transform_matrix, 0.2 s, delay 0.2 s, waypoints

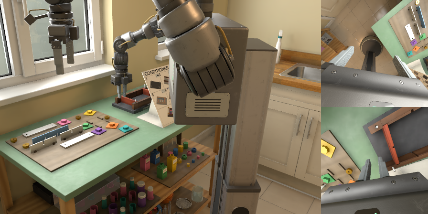R 361 -663 96, 0 -1 -100, -80 -60 0, 21. L 455 34 452, 0 0 -100, 0 -100 0, 110. Base. Camera 195 936 693, -3 -92 -38, -100 2 2
right matrix: 0.602 -0.798 0.004 0.361 -0.798 -0.602 -0.008 -0.663 0.009 0.002 -1.000 0.096; gripper: 0.021
left matrix: 1.000 0.000 0.000 0.455 0.000 -1.000 0.001 0.034 0.000 -0.001 -1.000 0.452; gripper: 0.110
base: 0.000 0.000 0.000

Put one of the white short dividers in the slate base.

right matrix: 0.236 -0.972 0.003 0.423 -0.972 -0.236 -0.005 -0.565 0.005 -0.002 -1.000 0.094
left matrix: 1.000 0.000 0.000 0.456 0.000 -1.000 0.000 0.034 0.000 0.000 -1.000 0.452
